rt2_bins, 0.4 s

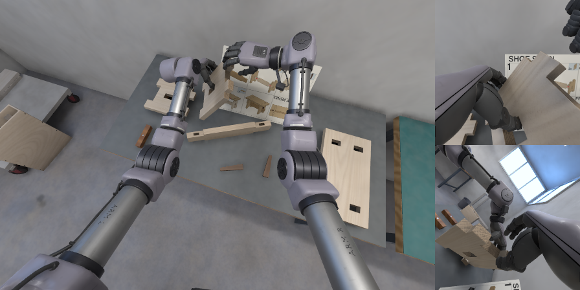R 701 4 337, 31 51 -80, -5 85 52, 50, tips 15 15 124, 23 79 125, 5 79 125, -14 80 122, -35 80 109. L 752 79 222, 4 -59 -80, -100 -6 0, 75, tips 14 -2 125, 25 -91 125, 5 -92 125, -15 -91 121, -36 -86 110. Base. Camera 215 6 831, 36 4 -93, 11 -99 0

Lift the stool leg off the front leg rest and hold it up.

0 128 127 129 128 128 128 122 128 128 128 128 128 128 128 128 128 128 128 128 128 128 128 129 127 128 128 130 128 96 128 128 128 128 128 128 128 128 128 128 128 128 128 128 128 128 128 128
